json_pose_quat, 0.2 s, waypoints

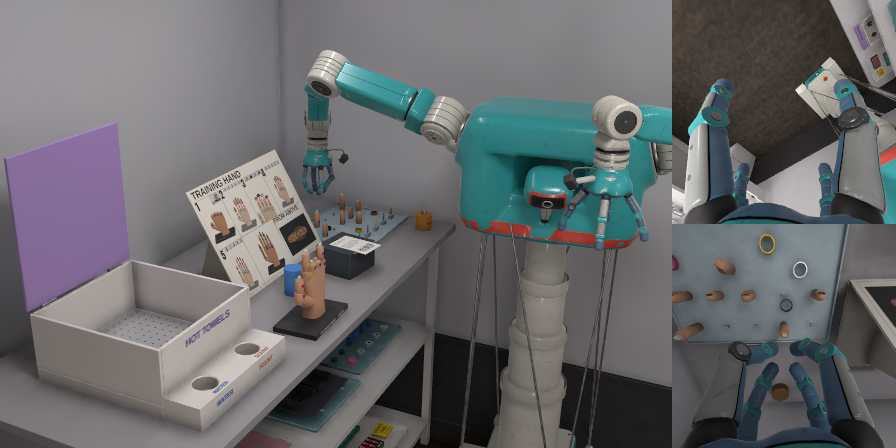R -160 -688 123, 2 0 -100, 62 -79 1, 22, tips 0 -17 123, 18 0 123, 0 18 123, -18 0 123. L 488 147 350, 0 0 -100, 0 -100 0, 126, tips 0 73 123, 73 0 123, 0 -73 123, -73 0 123. Base. Camera 2021 205 921, -87 -33 -36, -36 93 0
{"right": {"position": [-0.160, -0.688, 0.123], "rotation": [0.004, 0.945, 0.326, 0.009], "gripper": 0.022, "thumb": [0.000, -0.017, 0.123], "index": [0.018, 0.000, 0.123], "middle": [0.000, 0.018, 0.123], "ring": [-0.018, 0.000, 0.123]}, "left": {"position": [0.488, 0.147, 0.350], "rotation": [0.000, 1.000, 0.000, -0.001], "gripper": 0.126, "thumb": [0.000, 0.073, 0.123], "index": [0.073, 0.000, 0.123], "middle": [0.000, -0.073, 0.123], "ring": [-0.073, 0.000, 0.123]}, "base": [0.000, 0.000, 0.000]}

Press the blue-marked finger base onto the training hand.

{"right": {"position": [-0.161, -0.689, 0.098], "rotation": [0.006, 0.945, 0.326, 0.007], "thumb": [0.000, -0.018, 0.123]}}
